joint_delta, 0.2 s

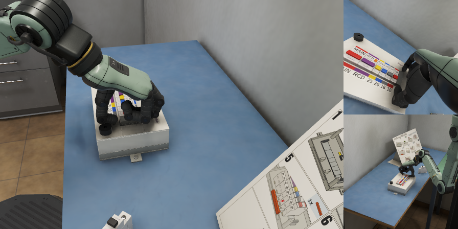R joints 88 -1 114 21 -82 -32, 186 -447 67, 0 0 -100, 61 -79 0, 33, tips 20 20 133, 21 93 135, 8 52 89, -13 49 79. Torso joints 741. Base. Camera -196 -732 451, 71 35 -61, 46 -89 3

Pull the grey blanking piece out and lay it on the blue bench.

R500500501500499500499t500500500i499500500m500500501r500499501 B500500500
